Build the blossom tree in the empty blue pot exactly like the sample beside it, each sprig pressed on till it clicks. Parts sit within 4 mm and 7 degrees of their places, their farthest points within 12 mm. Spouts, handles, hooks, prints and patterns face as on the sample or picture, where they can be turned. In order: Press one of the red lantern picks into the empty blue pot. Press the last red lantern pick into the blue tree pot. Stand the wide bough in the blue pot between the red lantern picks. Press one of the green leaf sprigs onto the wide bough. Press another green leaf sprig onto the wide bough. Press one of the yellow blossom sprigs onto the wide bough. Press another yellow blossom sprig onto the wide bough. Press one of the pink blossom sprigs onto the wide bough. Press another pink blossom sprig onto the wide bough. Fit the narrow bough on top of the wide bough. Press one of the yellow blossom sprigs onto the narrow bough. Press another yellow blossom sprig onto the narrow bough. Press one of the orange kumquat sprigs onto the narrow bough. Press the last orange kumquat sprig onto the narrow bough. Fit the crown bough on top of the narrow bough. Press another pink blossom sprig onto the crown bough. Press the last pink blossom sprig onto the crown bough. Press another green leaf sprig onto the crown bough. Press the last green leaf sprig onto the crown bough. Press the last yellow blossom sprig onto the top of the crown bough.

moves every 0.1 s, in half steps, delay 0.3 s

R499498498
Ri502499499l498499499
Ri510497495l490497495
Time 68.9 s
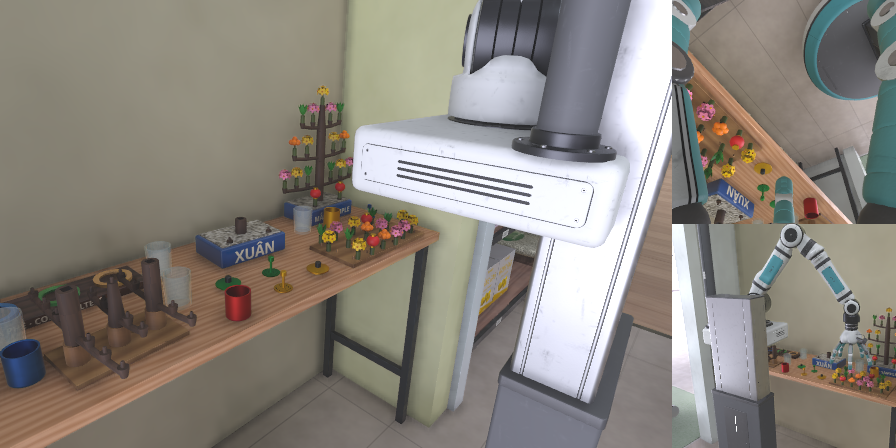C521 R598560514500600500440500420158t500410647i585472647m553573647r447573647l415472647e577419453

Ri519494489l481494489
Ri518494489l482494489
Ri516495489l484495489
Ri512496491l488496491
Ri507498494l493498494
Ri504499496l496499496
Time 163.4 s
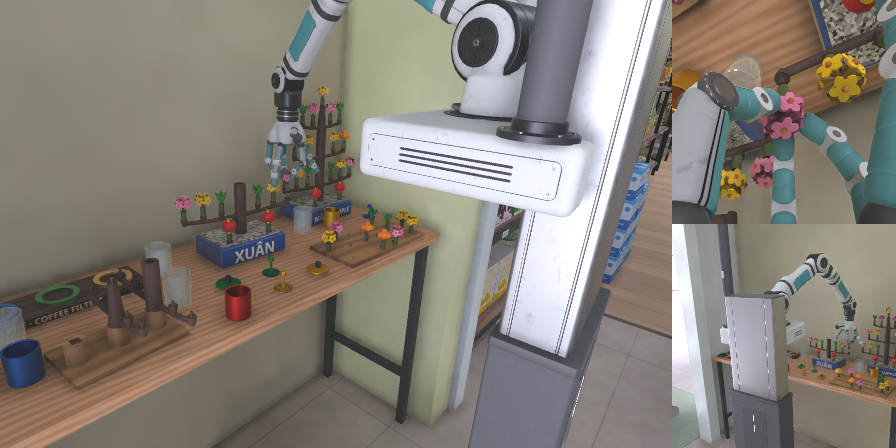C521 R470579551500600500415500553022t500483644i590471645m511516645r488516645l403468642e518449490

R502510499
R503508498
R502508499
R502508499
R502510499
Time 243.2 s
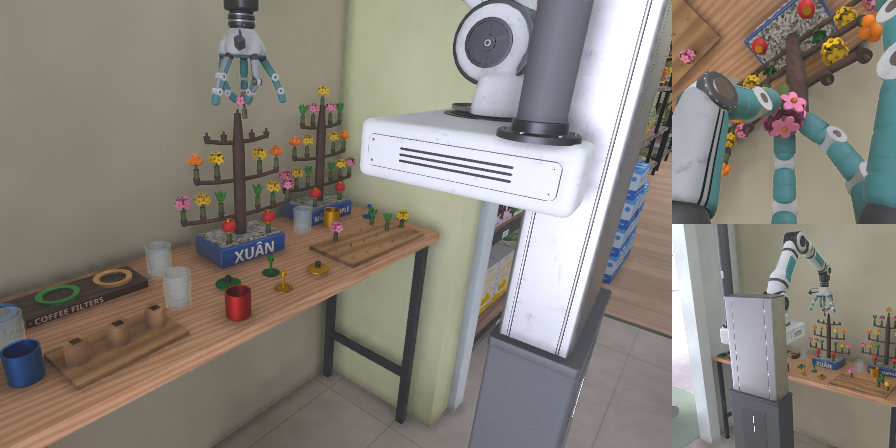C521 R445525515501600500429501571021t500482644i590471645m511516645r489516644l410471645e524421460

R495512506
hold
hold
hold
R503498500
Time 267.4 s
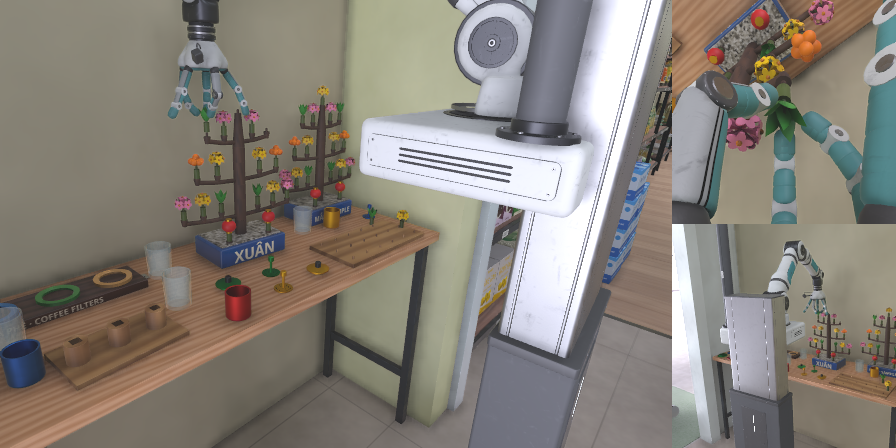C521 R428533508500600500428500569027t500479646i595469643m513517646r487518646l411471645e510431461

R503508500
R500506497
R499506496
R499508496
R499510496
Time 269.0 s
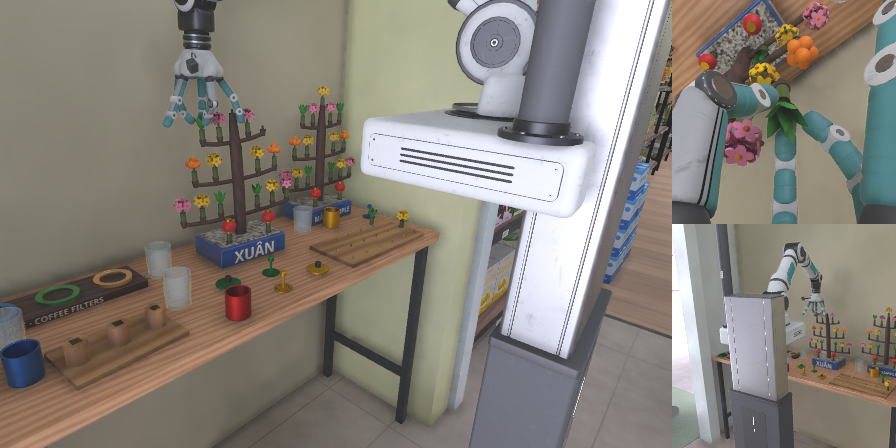C521 R425537506499600501428499569027t500479645i595469643m514517646r488519646l411471645e508434461

R512500506m500500499
R511496504t500499500m500501500r499500500
R510492503i499500500r500501500
R507492502t500496500i503499498m502505500r497504500l496499498
R507490502t500493500i510496493m503506500r495505500l487496493
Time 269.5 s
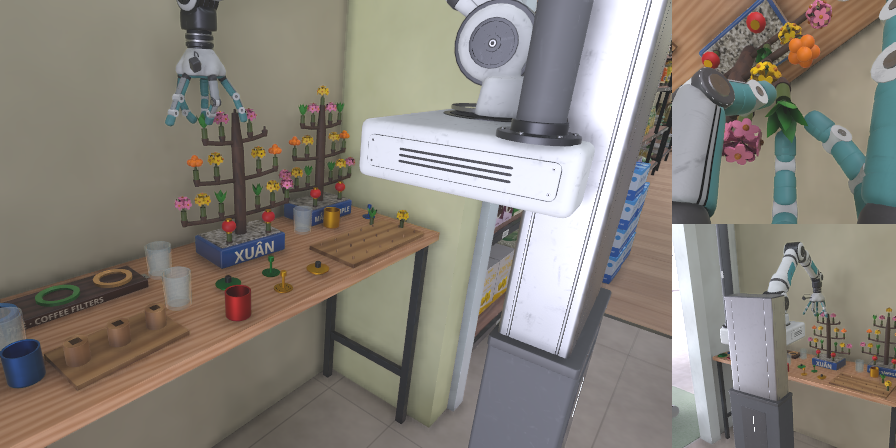C521 R427536507500600500428500569031t500477646i596470643m515518647r487520646l411471645e509433461

R504478502i512496492l487496492
R506464501t500497500i509497493m501503500r498502500l487496492
R519444498i505498496m500501500l488496491
R539430498t500500501i504499497l489496492
R567444512
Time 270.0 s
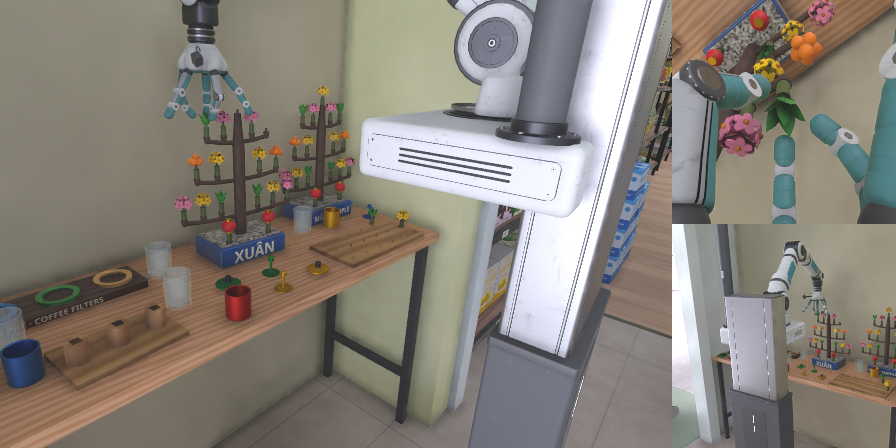C521 R427533508500600500428500569044t500470646i604466637m518524647r483524646l400468639e510432461

R591470531i504499496
R602500548499502498500i504498496r500499501l498500498
R602522558l499500499
R600540562i507498494
R597548562i506498494
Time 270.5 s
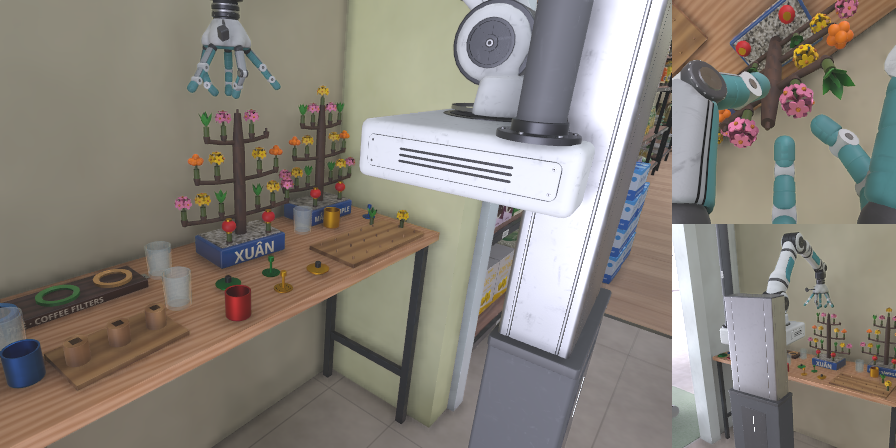C521 R443521512499600500428499569045t500470647i608465634m518525647r483525646l388463630e521422458

R594554562i504499496
R591558561i503499497
R589562561
R587564562
R584564562
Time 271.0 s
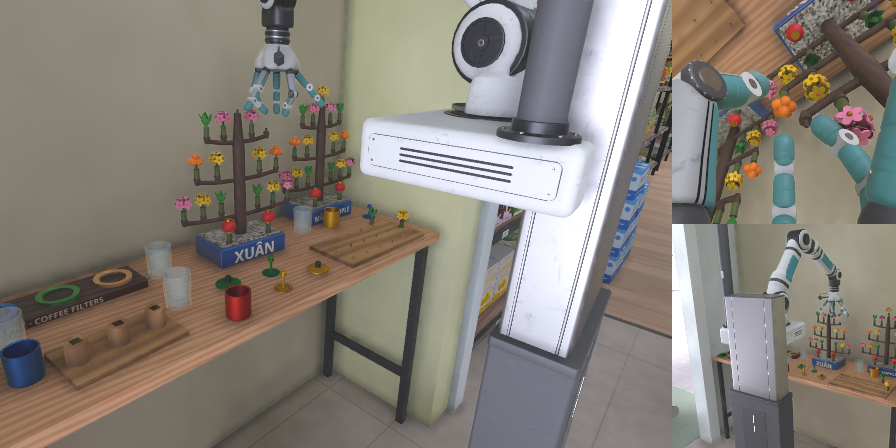C521 R469533529500600500428500570044t500470647i610464632m518525647r483524647l388464629e530420464

R583566560
R581570561503502500500
R580570560
R580572560
R577572559500500500500
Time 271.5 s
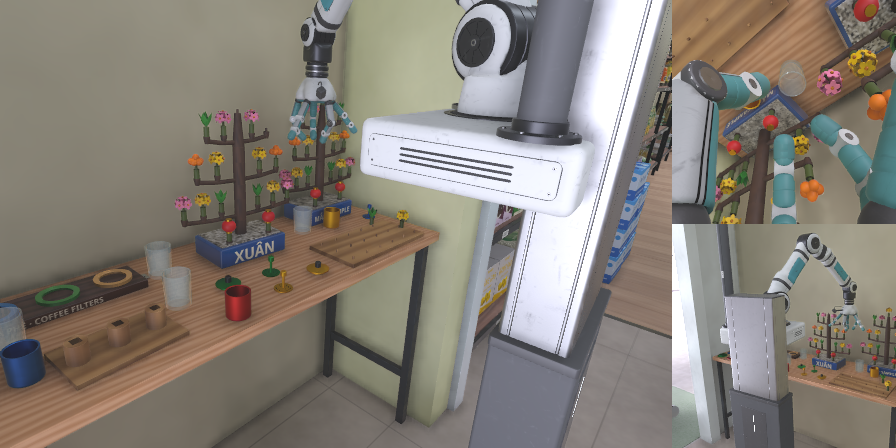C521 R489550544500600500428500570044t500470647i611464631m518525647r483524647l388464629e534425476

R575574559
R575576559
R575578559502502499500
R573578557
R569580555
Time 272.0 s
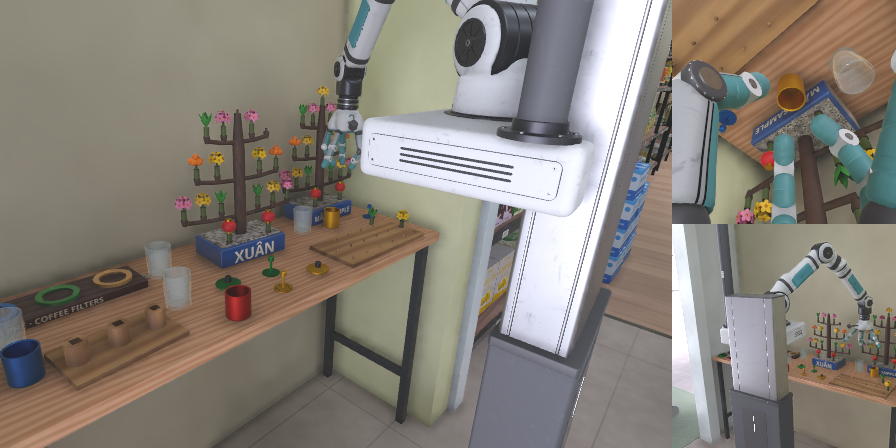C521 R510570561500600499429500570044t500470647i611464631m518525647r483524647l388464629e539437492

R566580551
R554572542
R543562533
R526544521
R513528508
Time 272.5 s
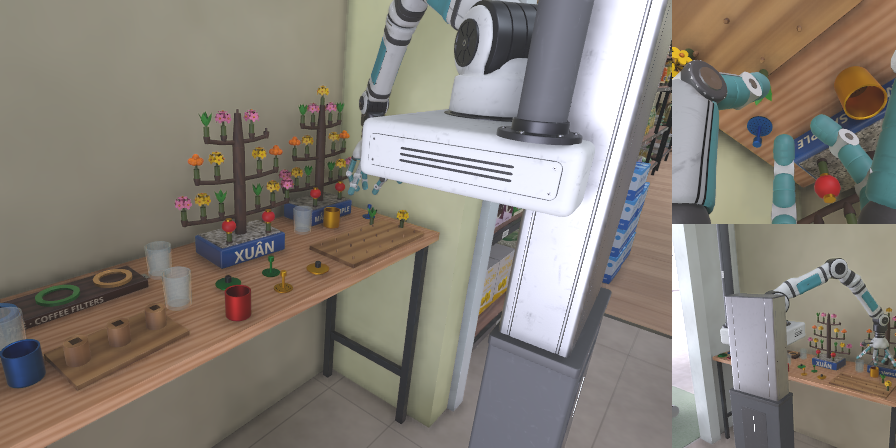C521 R531594578500600499429500571044t500470647i611464631m518525647r483524647l388464629e546457507

R503512500
R502502499
hold
hold
hold
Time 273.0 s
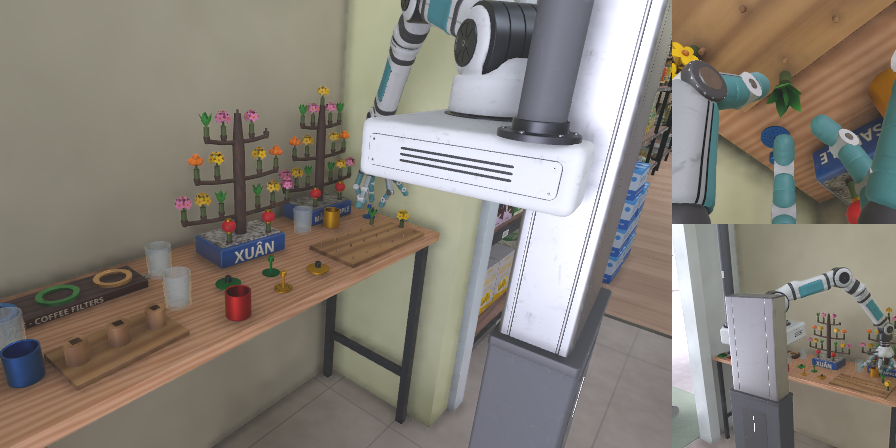C521 R536604582500600500429500571044t500470647i611464631m518525647r483524647l388464629e549468512

hold
R498498497
R496496495
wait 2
R500498497
hold
R500500497
R500508500
R500518500
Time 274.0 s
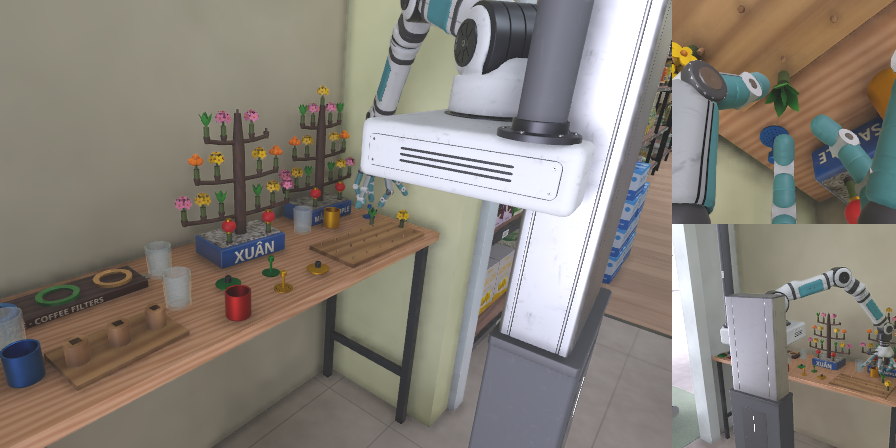C521 R535603582500600500429500571044t500470647i611464631m518525647r483524647l388464629e549467512

R500528500
R500530497t500502500i501499499m499498500r501499500
R500522497t500504498i501500499m498497499r502497498l501500501
R500514497t500502500m500499500r501499500l499500500
Rt500504500i501500499m498498500r502497500
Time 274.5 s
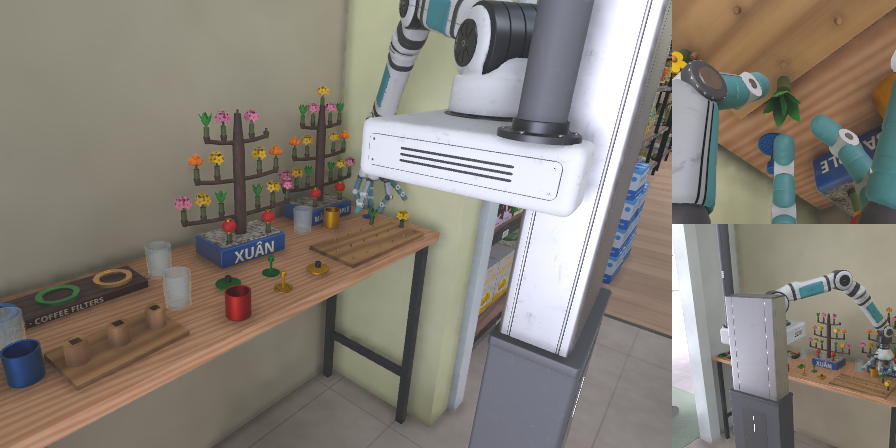C521 R535608582500600500429500571044t500470647i611464631m518525647r483524647l388464629e549471513

R500502497t500506501m497495501r504495501
Rt500505500m494493500r503496500
Rt500505500m497496500r503495500
Rt500501499r500499499
R500490497t500513493i498500502m494491494r507490494l501500500
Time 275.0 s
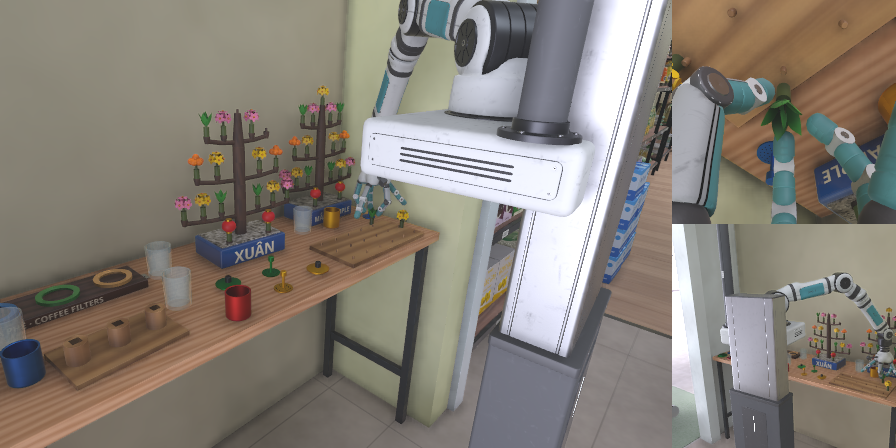C521 R535612582500600500429500571033t500476647i612464630m515521647r486520647l388464630e549474514

R500476497t500524486i494502505m488483488r513482488l503501503
R492454493t500528481m485479484r516478484l506502505
R471432482t500529481i494502505m485479484r517478483l506502505
R449416469500498500500t500527482i494502505r516478484l506502505
R433410461i494502505l506502505
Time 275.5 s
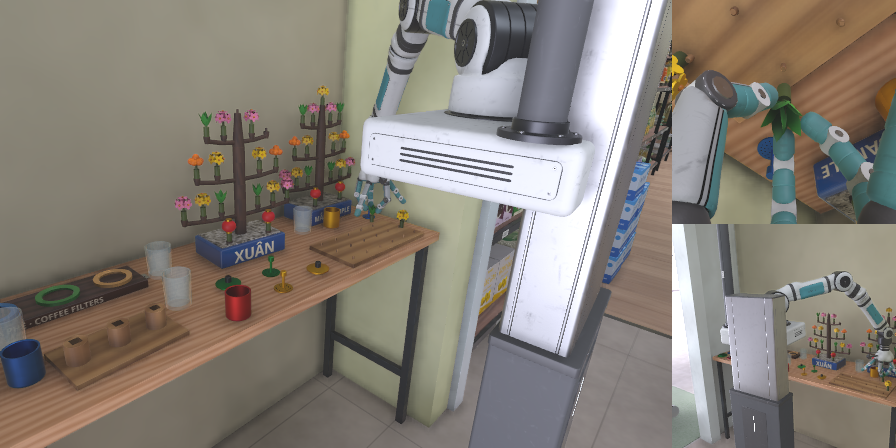C521 R535608582500600500429500571026t500480646i609465632m512517646r487518646l392465633e549472513

R425408457500498500500t500524483i494502504
R422408453t500524484i494502504m486481486r514479485
R421408452498498501500t500523484
R421410455i494502503
R421412455500498500500
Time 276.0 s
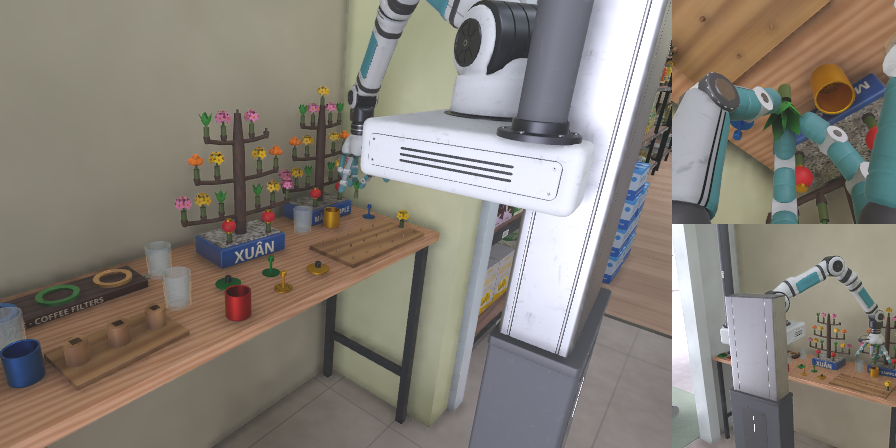C521 R519586573500600501428500570022t500482644i600468639m512516645r489516645l399468640e542454505

R419412453500496500500
R418412451i495501502r514480486
R419414453
R419416453498498501500
R417416453
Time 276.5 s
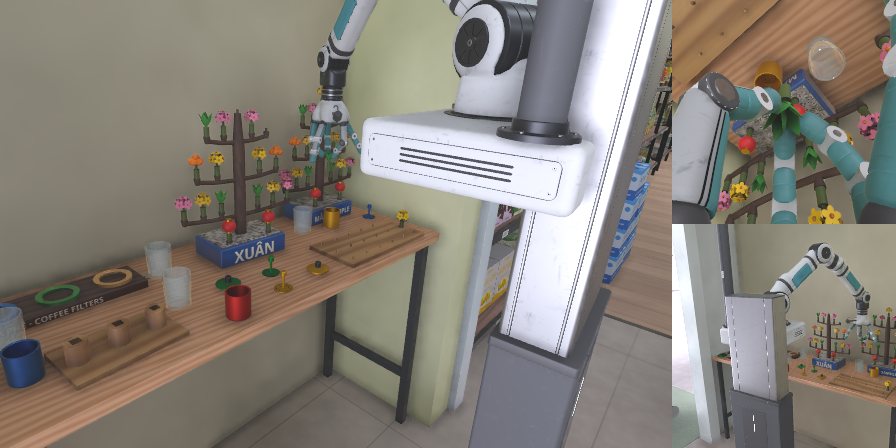C521 R497562561500600501427499568022t500482644i593470643m511516645r489516645l400468640e535437490

R415418451498498501500t500523485i499501501m487482487
R415420451500496500500
R419428453
R427442460
R442462466498498501500
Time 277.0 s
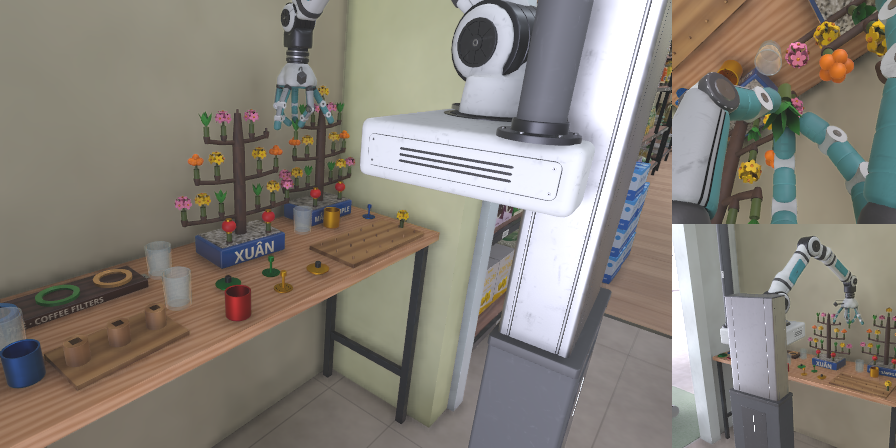C521 R474540548500600501426499567022t500482644i590471645m511516645r489516646l400468640e529428477

R463486478t500522486
R480500487
R494504495m486483487r513480485
Rr513481485
Rt500522486m487483488r513481486
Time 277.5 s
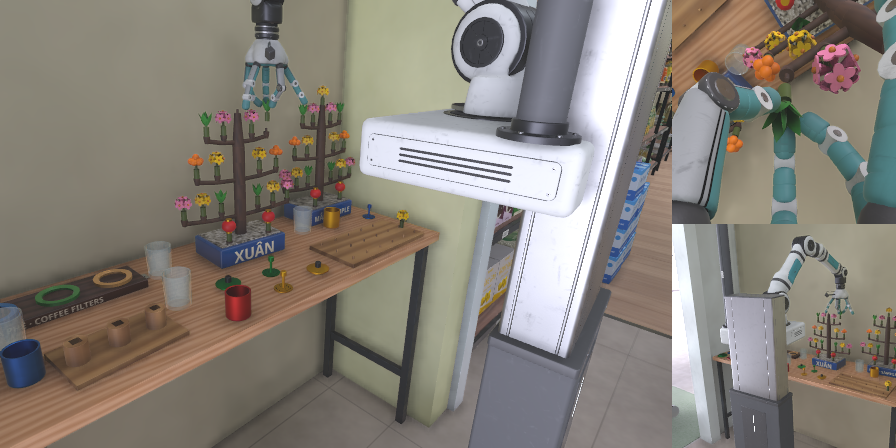C521 R458529539500600500424500565022t500482645i589471645m512516645r489516646l400468640e524427471

Rm487483488r514481486
hold
hold
R504498502
hold
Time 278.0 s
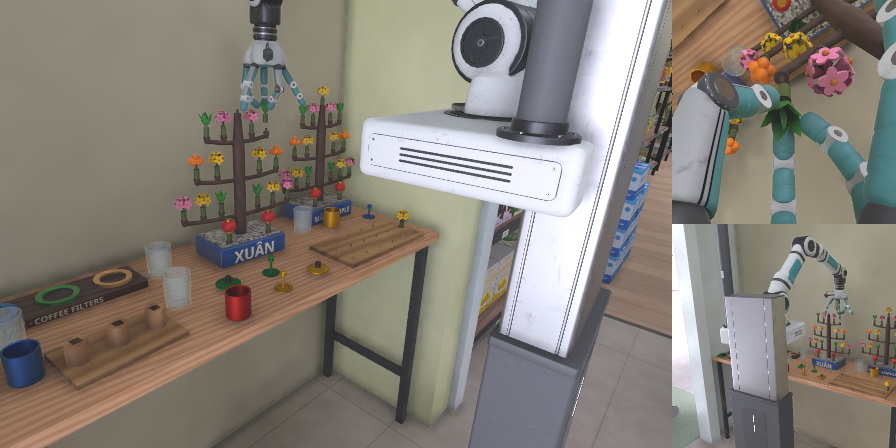C521 R457530538500600500424500565025t500480646i589471645m512517646r487517646l400468640e524427471

R506498501
hold
hold
Rt500526483m485481486r516479484
R502502499t500530479m483478483r518476481
R502506499
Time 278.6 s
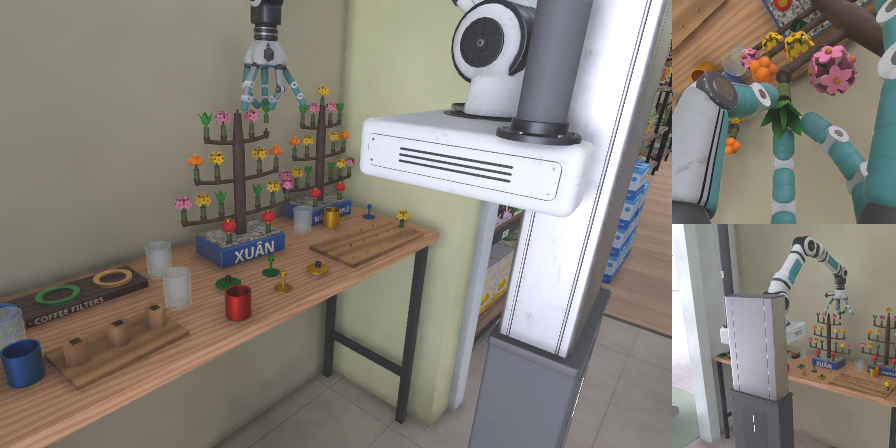C521 R458530539500600500424500566027t500479646i589471645m513517646r487518646l400468640e524427471

R504508499m483478482r518476480
R504508499
R504508499
R504508499
R503508500
R502508499
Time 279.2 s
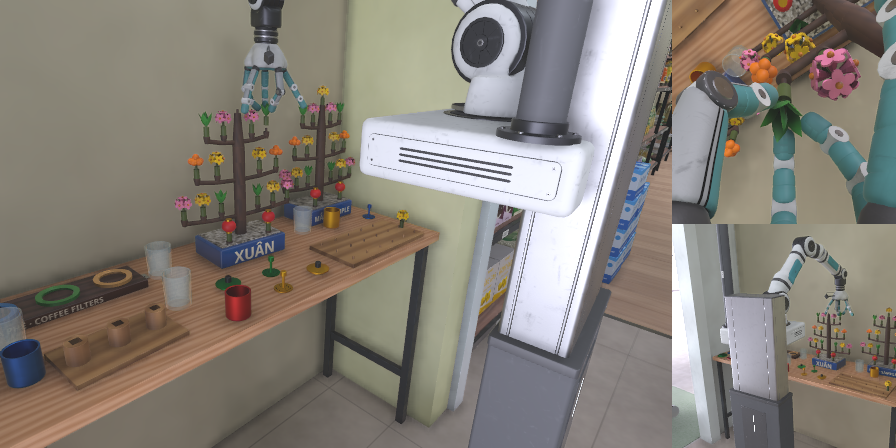C521 R458532539500600500424500565027t500479646i589471645m513517646r487518646l400468640e524428472

R502508499
R502508499
R506506501
R507506502
R508508504
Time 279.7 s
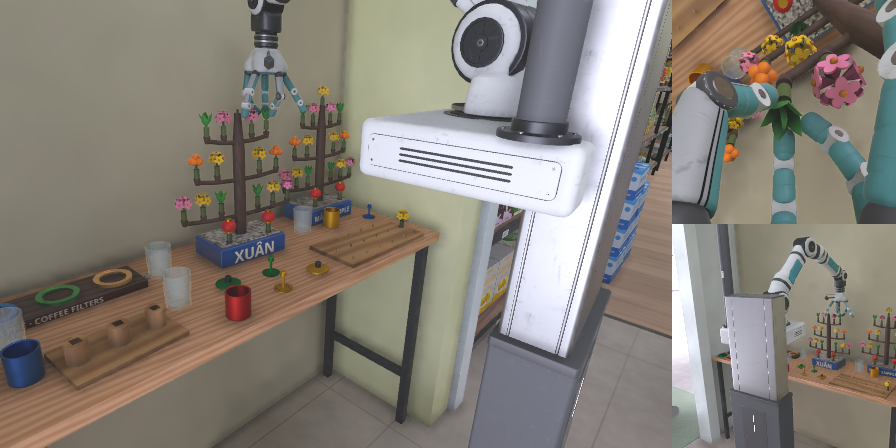C521 R458534539500600500424500565027t500479646i589471645m513517646r487518646l400468640e523429472

R508508504
R508510504
R505512504
R504514502
R503516500
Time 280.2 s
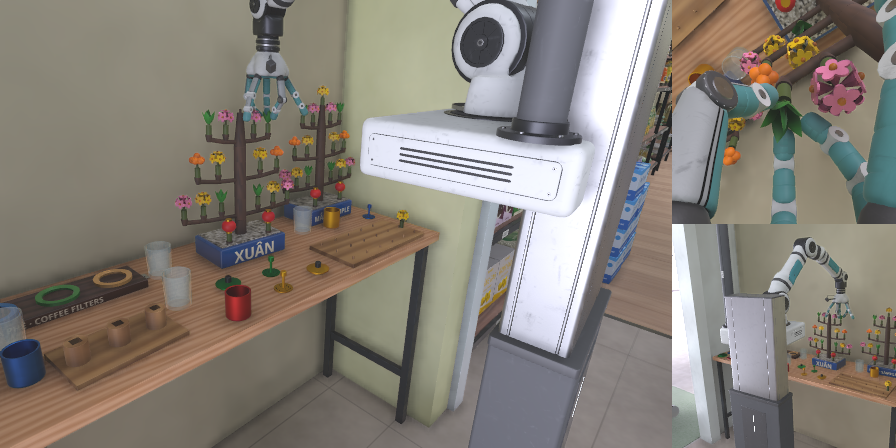C521 R459536540500600500424499566027t500479646i589471645m513518646r487518646l400468640e523429473

R503520498
hold
Rt500530479m484477483r518476482
hold
hold
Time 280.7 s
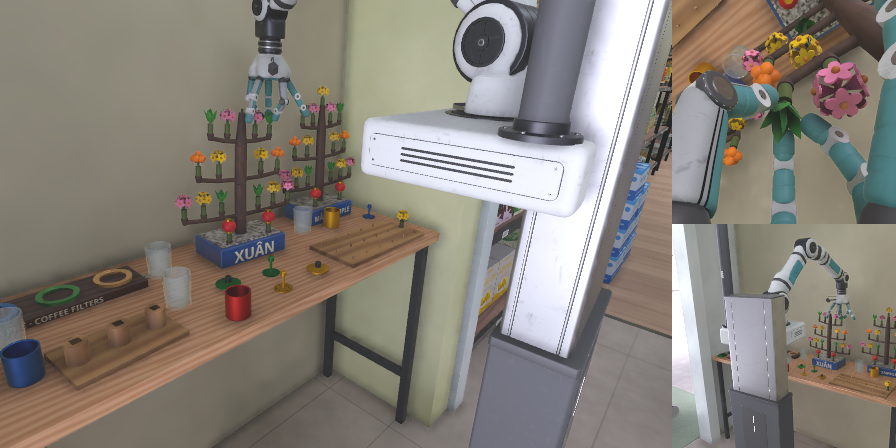C521 R460537541499600501424499565027t500480645i589471645m512518645r487518646l400468640e523430474

R498512494t500516491m491487493r510487492
R497504492t500499500m500499500r500499500
R496500491m500501500r500501500
R498498491m500501500
R500494493t500500499m500501500r500501500
R500492493m501501500
R499492496t500496500i502499499m503503500r498504500l499500499
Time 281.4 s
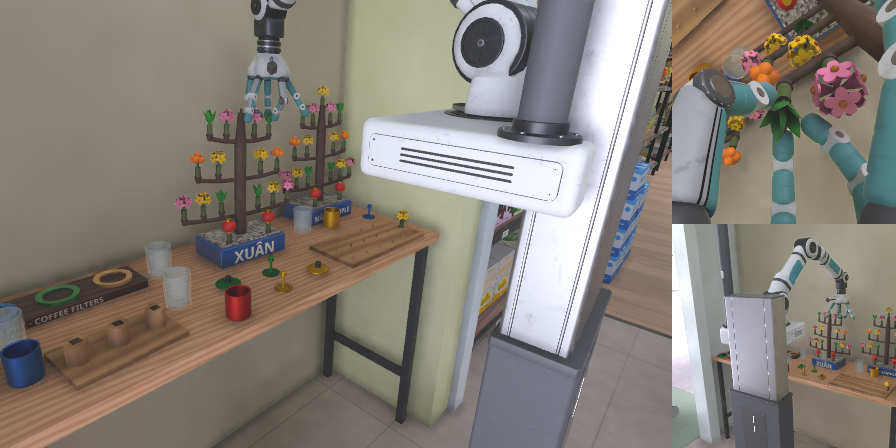C521 R459537540500600500424499565030t500477646i589471645m513519646r485519647l400468640e523430474

R500488497t500494501i512496493m504505500r497505500l493498495
R502476499t500494501i513496492m504504500
R504462499i513496492r499502500l492497493
R515450504500502500500i512496491l493497494
R531448511500506500500i509497493l494498494
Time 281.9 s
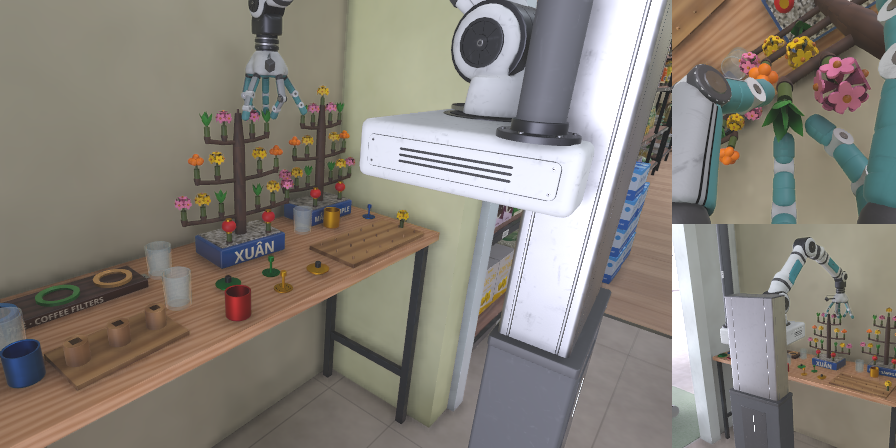C521 R458535539500600500424500565038t500474646i592470644m515522646r484523647l399468639e523429473

R560474523500512500500i508497493
R585508533500516500500
R599536538499518498500
R603552540500520500500i502499499l498499498
R603564540500520500500l495498496
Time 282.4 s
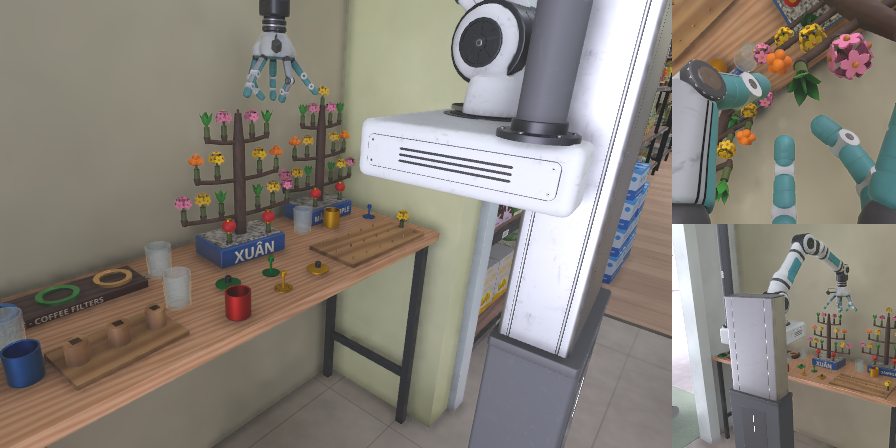C521 R465525541500600501428499569044t500470646i609465632m518525646r483525647l390464632e528424471

R600568540500520500500
R598570536500520500500l496499496
R597572535502520499500l498499498
R597574535502518499500
R594574534502518499500
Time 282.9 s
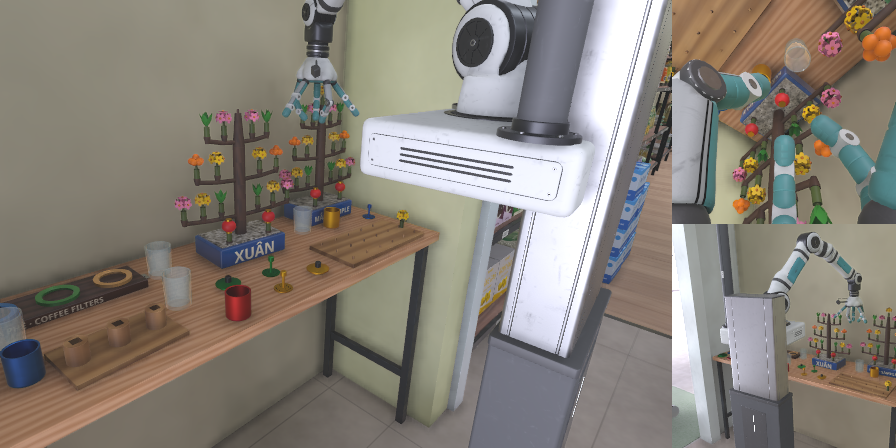C521 R491540552500600500441500581044t500470646i613463629m518525646r483525647l389464631e537425477

R592576536500518500500
R591578534500518500500
R591580534502518499500
R590580532502518499500
R590580532502518499500
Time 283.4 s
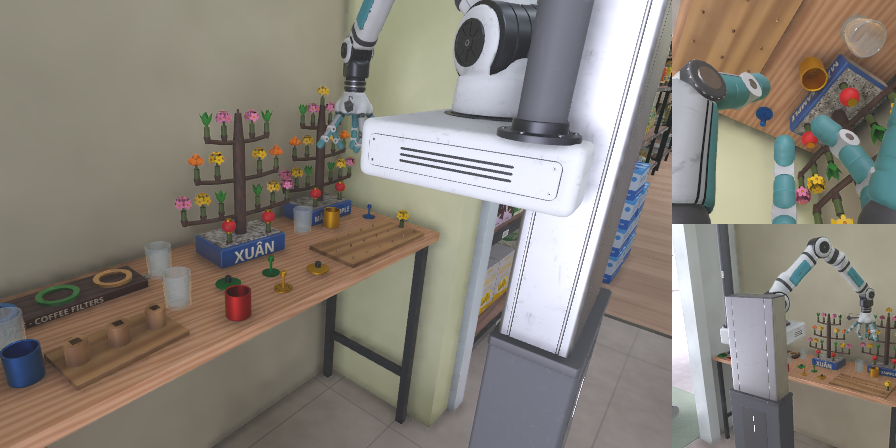C521 R517560563500600500456500590044t500470646i613463629m518525646r483525647l387463629e544432489

R588582534502518499500
R586582530502516499500
R583582530502516499500
R571574524500514500500
R557562519501512502500
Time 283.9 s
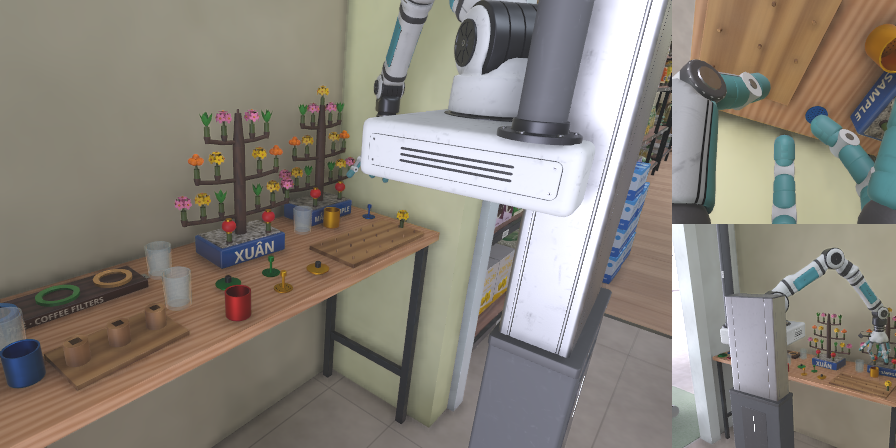C521 R541583572500600500472500596044t500470646i613463629m518525646r483525647l387463629e553446503

R537544512503508500500
R522528506
R508512501
hold
hold
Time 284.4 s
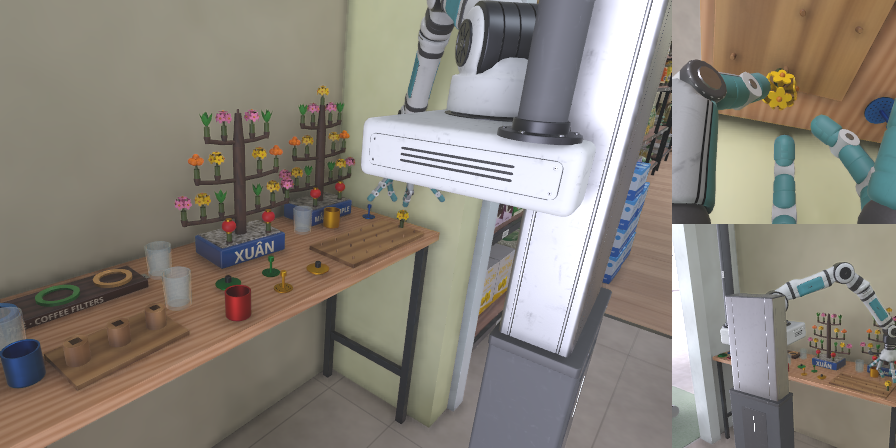C521 R558602579499600500484500599044t500470646i613463629m518525646r483525647l387463629e562462512

hold
hold
hold
R499496496
R498496494
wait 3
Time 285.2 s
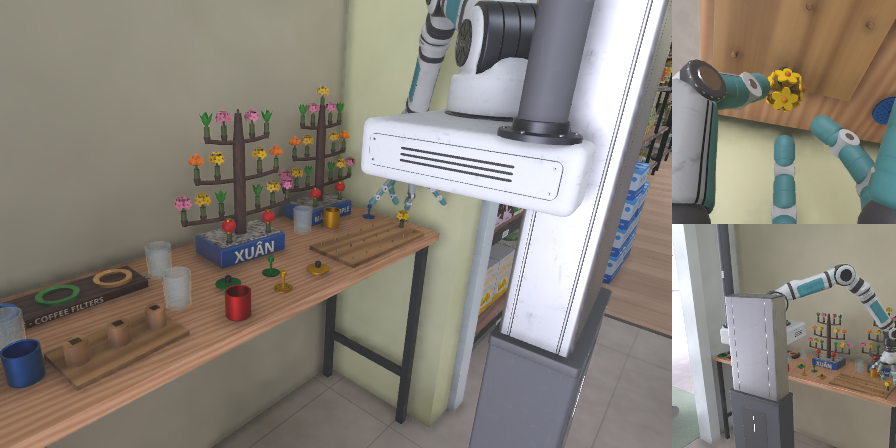C521 R559603580500600500484500599044t500470646i613463629m518525646r483525647l387463629e562464512

R499506498
R499516498
R500526497
R500530497t500501501r501498500
R499526496500502500500t500501500
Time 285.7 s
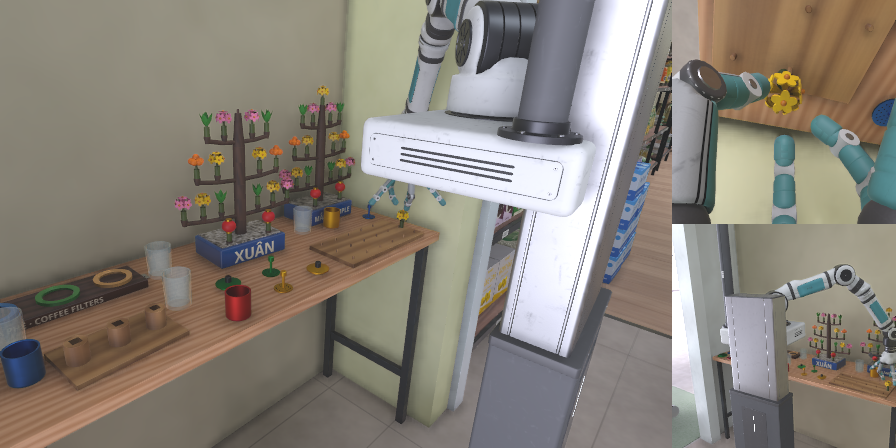C521 R559605579500600500484500599044t500470646i613463629m518525646r483525647l387463629e562464513

R500516497t500506498i498501501m497496499r503495498l501501501
R500508497t500502500i500501500m500500501r501498500l500501500
Rt500504500i501500499m498497501r502497500l500500499
R500498497t500503501m497496501r502497501l499500499
R500500497t500504500m495493500r503496500
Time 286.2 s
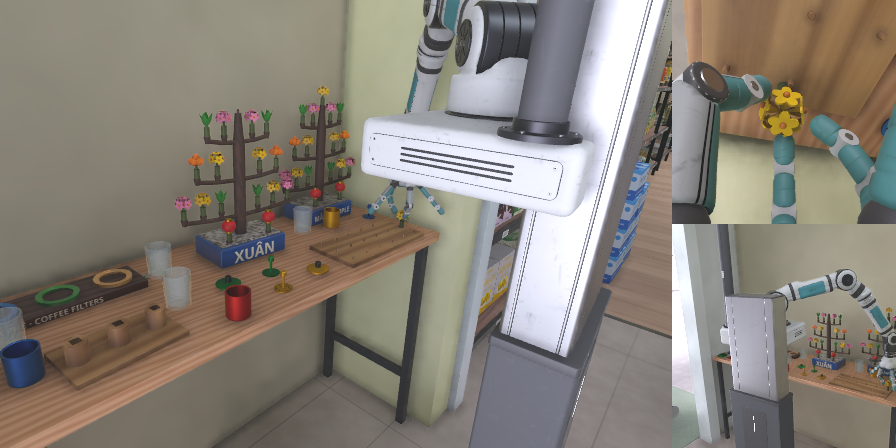C521 R559611579500600500485500599039t500473646i611464630m517523646r484522646l388464630e562470514

R500498497t500505500m497495500r503496500
R500494497t500500499m497495500r500500499
R500480497t500510495i498501502m494492495r506492495l502500502
R496462495500498500500t500522487i495502505m488484489r512483489l505501505
R475444484500496500500t500530480i494502505m484478482r517477483l506502505
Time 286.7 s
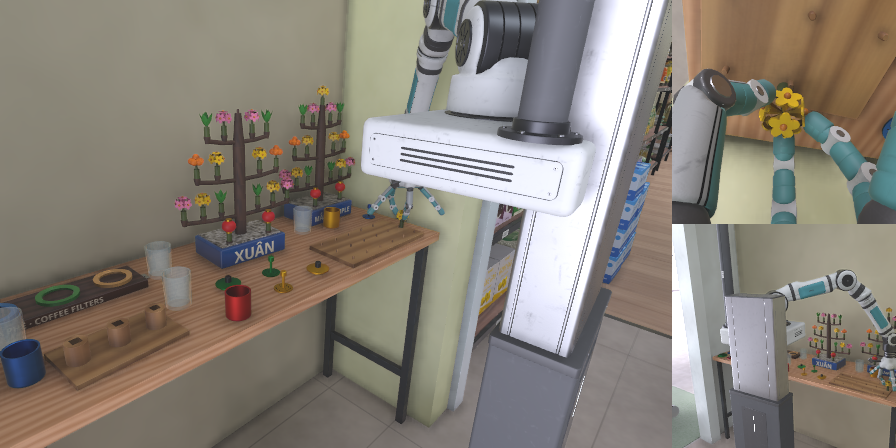C521 R559612579500600500485500599031t500476647i613463629m514519647r486519647l387464629e562470514

R451432469500492500500t500530479i494502505m484478482r517477483l506502505
R433422458500488500500i494502505l506502505
R423418451500486500500t500527481i494502505m486479484l506502505
R417420447500486500500t500525482i494502504l506502505
R416422448500484500500t500525483i494502504l506502504
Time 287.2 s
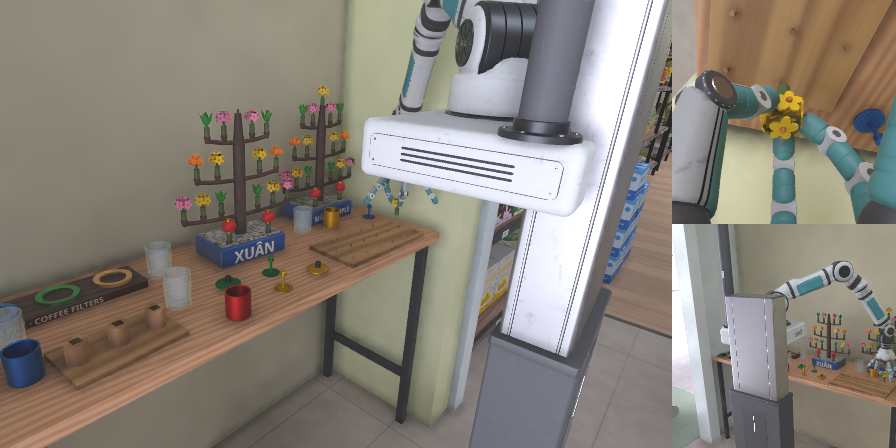C521 R552599575500600500480500598022t500481644i607466634m510516645r488516645l393465634e559460511

R416422448498484501500i493502504
R415422447498486501500i493502504
R413422448498486501500i493502504l504501502
R413422448500484500500i493502503l505502503
R413424448500484500500
